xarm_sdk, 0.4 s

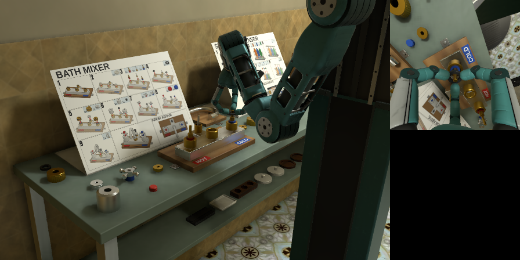R -41 -360 100, 0 2 -100, 85 53 1, 23, tips 0 -20 136, 17 10 136, -17 10 136. Base. Camera 889 374 526, -67 -64 -38, -70 72 1
arm.set_servo_cartesian([-41.1, -359.7, 99.5, 179.5, -1.2, 121.9])
arm.set_gripper_position(135)
arm.move_thumb(0.0, -20.5, 135.9)
arm.move_index(17.2, 10.0, 135.9)
arm.move_middle(-17.1, 9.9, 135.9)
base.move(0.0, 0.0, 0.0)

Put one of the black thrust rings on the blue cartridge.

arm.set_servo_cartesian([-41.2, -359.3, 79.3, 179.5, -1.2, 121.9])
arm.set_gripper_position(52)
arm.move_thumb(0.0, -17.9, 134.5)
arm.move_index(14.5, 7.7, 133.9)
arm.move_middle(-14.1, 6.9, 133.9)
base.move(-0.2, 0.0, 0.0)
